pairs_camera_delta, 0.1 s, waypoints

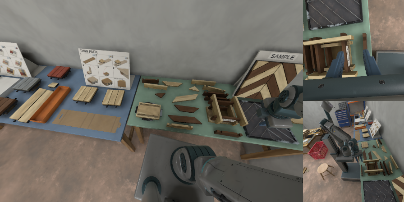R 508 84 465, 39 40 83, -15 92 -37, 36. Base. Camera 1495, 0 -56 -83

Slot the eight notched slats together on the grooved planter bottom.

position x=+0 y=+10 z=+15 rotation rx=+0.0 ry=+0.3 rz=+0.1 | base forward=+0 left=+0 turn_left=+0.0
